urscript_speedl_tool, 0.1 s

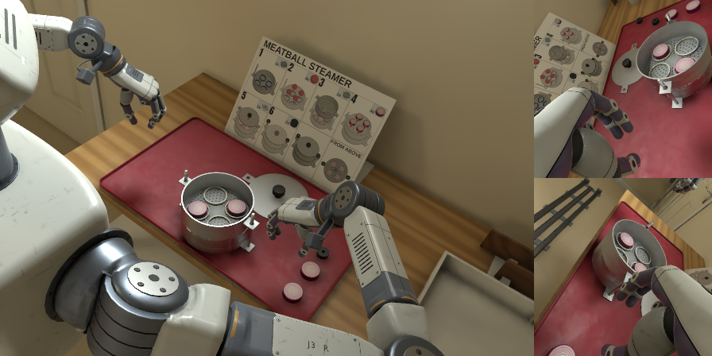R 146 807 614, 0 100 1, -78 -1 62, 55, tips 15 12 125, 24 82 126, 6 82 125, -10 40 66, -22 39 59. L -202 746 891, 0 100 0, -100 0 1, 25, tips 15 -27 125, 24 -67 126, 6 -67 125, -10 -40 66, -21 -39 59. Base. Camera 952, 9 71 70, 99 -12 0

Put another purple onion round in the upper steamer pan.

speedl(in_tool([0.038, -0.107, 0.162, 0.01, -0.01, -0.55]), a=5) # right
rq_move(109) # right
set_thumb([0.000, 0.000, 0.000]) # right
set_index([0.000, 0.000, 0.000]) # right
set_middle([0.000, 0.000, 0.000]) # right
set_ring([0.000, 0.000, 0.000]) # right
set_little([0.000, 0.000, 0.000]) # right
speedl(in_tool([0.000, 0.000, 0.000, 0.00, 0.00, 0.00]), a=5) # left
rq_move(188) # left
set_thumb([0.000, 0.000, 0.000]) # left
set_index([0.000, 0.000, 0.000]) # left
set_middle([0.000, 0.000, 0.000]) # left
set_ring([0.000, 0.000, 0.000]) # left
set_little([0.000, 0.000, 0.000]) # left
set_base([0.000, 0.000, 0.00])
